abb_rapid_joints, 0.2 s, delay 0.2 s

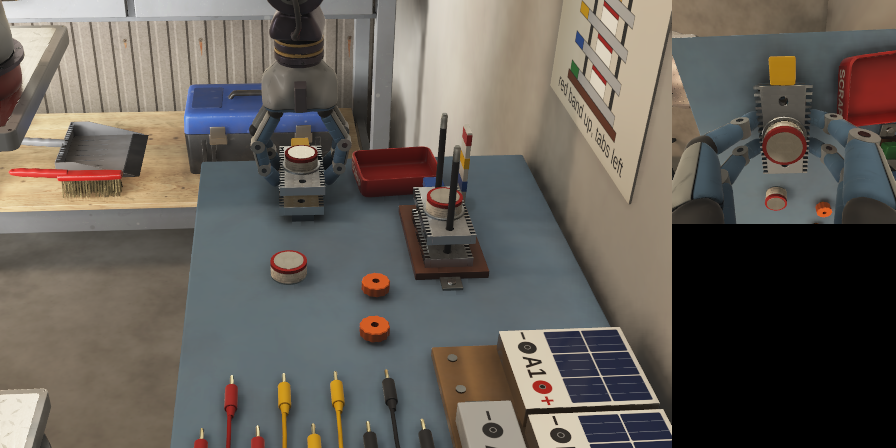R joints 9 38 126 0 15 -8, 665 -67 887, 1 0 -100, 100 -1 1, 49, tips 18 -32 146, 18 33 146, -18 33 146, -18 -32 146. Torso joints 500. Camera 630 -1082 1455, 7 84 -54, 100 -7 1
MoveAbsJ [8.8,38.0,126.0,-0.1,15.4,-8.1], vmax, fine, tool0;
g_MoveTo 49.3;
Set_thumb [18.1,-32.3,145.8];
Set_index [18.4,32.9,146.0];
Set_middle [-18.4,32.9,145.9];
Set_ring [-18.4,-32.4,146.0];
Set_torso [499.6];

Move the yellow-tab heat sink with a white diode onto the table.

MoveAbsJ [8.9,38.0,126.0,0.0,15.4,-8.2], vmax, fine, tool0;
g_MoveTo 52.2;
Set_thumb [18.1,-34.5,145.9];
Set_index [18.4,34.3,146.1];
Set_middle [-18.4,34.3,146.0];
Set_ring [-18.4,-33.8,146.1];
